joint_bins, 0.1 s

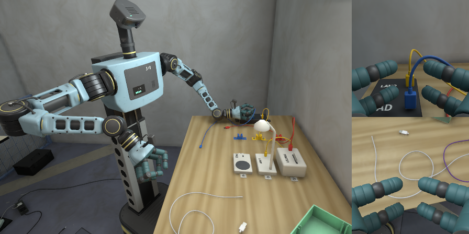R joints 112 92 -127 133 -127 45 -49, 473 -291 171, 65 17 -74, 26 -97 0, 16, tips 19 -16 109, 19 16 109, -19 16 109, -19 -16 109. L joints -9 60 -34 92 106 63 47, 491 488 80, 90 42 12, 43 -90 -2, 27, tips 19 22 109, 19 -22 109, -19 -22 109, -19 22 109. Torso joints 734. Base. Camera 861 -629 617, -60 67 -43, 77 62 -11

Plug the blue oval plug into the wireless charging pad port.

125 126 127 128 125 119 125 36 128 128 128 128 128 128 128 128 128 128 128 128 123 131 129 133 129 132 128 62 128 128 128 128 128 128 128 128 128 128 128 128 128 128 128 128
